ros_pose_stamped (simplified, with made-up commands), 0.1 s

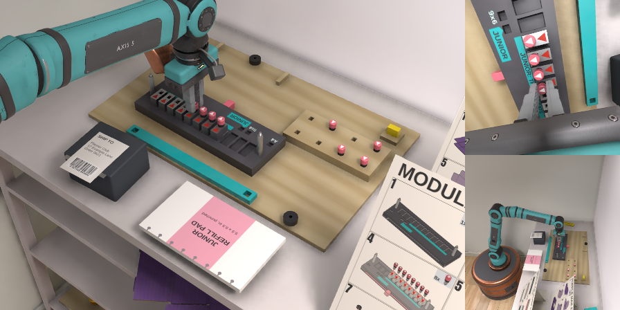R 783 -64 896, 0 0 -100, -99 10 0, 14. Camera -62 -721 1820, 59 39 -71, 55 -84 -1
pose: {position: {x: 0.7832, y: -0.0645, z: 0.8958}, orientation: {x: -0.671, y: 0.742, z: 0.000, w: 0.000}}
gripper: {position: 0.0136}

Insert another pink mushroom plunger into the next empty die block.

pose: {position: {x: 0.7831, y: -0.0646, z: 0.8931}, orientation: {x: -0.671, y: 0.742, z: -0.001, w: 0.000}}
gripper: {position: 0.0086}
